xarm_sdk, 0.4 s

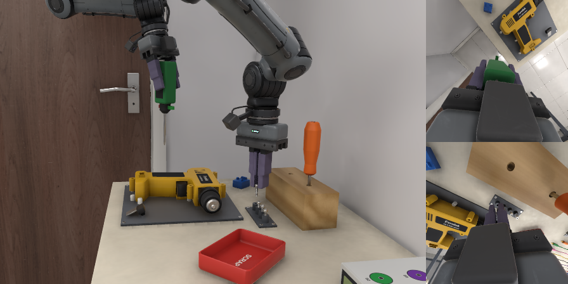R 369 -108 59, 0 0 -100, 67 -74 0, 8. L 197 172 240, 20 -26 -95, -76 -65 1, 46. Base. Camera 126 -878 297, 18 96 -19, 98 -18 2
right.set_servo_cartesian([369.3, -107.6, 59.4, -179.9, 0.0, 41.9])
right.set_gripper_position(70)
left.set_servo_cartesian([196.9, 172.1, 239.9, 179.3, -19.0, -49.5])
left.set_gripper_position(417)
base.move(0.0, 0.0, 0.0)

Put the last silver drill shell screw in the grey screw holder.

right.set_servo_cartesian([368.3, -107.6, 45.5, -179.9, 0.0, 42.1])
right.set_gripper_position(0)
left.set_servo_cartesian([196.7, 172.3, 240.7, 179.3, -19.2, -49.6])
left.set_gripper_position(332)
base.move(-0.1, 0.0, 0.0)
